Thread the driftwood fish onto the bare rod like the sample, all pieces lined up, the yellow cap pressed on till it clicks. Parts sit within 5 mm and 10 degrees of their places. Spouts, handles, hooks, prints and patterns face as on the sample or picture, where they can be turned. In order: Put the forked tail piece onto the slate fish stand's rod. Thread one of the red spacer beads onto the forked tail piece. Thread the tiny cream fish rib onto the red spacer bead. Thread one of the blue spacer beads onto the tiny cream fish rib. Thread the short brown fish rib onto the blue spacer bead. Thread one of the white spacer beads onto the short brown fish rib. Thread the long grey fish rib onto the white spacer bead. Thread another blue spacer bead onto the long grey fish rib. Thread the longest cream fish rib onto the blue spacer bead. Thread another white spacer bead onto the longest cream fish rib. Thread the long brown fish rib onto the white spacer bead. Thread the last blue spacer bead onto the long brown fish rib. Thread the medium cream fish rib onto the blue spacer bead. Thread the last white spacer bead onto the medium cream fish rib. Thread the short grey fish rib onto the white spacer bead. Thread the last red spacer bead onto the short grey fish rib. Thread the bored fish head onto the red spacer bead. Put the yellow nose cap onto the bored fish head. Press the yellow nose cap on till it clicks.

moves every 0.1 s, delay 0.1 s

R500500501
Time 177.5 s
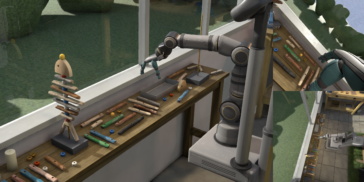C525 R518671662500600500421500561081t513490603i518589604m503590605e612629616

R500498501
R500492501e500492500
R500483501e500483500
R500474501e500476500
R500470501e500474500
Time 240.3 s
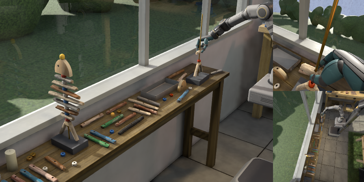C525 R601692800470585456418500557009t513524604i513554606m505538552e678617752

R500526500
R500515500
hold
Rt500510497i502486495
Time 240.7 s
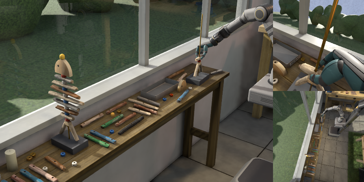C525 R601700800470585456418500557009t513524604i513554606m505538552e676619754

hold
hold
R501500500t500506499i501494499
R501501501t501501500i500501500
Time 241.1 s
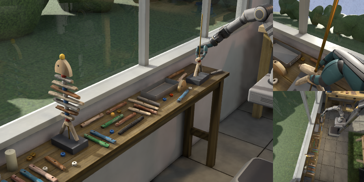C525 R601700800470585456418500557010t512523604i513553605m505538552e676619755

Rt501500500i500501500
R500501500t501499500i500502500
Rt500498500i500502500
R500499501t500497500i500502500
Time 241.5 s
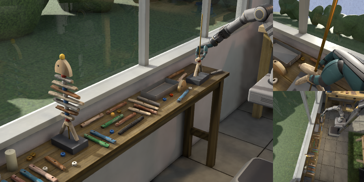C525 R601700800470585456418500557013t513522604i513556606m505538552e676619755

R504491506t500492500i500509500m500499504
R509482512t500493500i500508500m500499505
R517471514500501500500m500500505
R524466510500503500500m500500505
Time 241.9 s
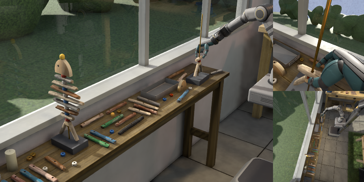C525 R603696803470585456418500557023t512515604i513564606m505537556e677618754

R529466495500506500500m500500505
R529471478500508500500m500499504
R518481463500509500500
R503491455500509500500
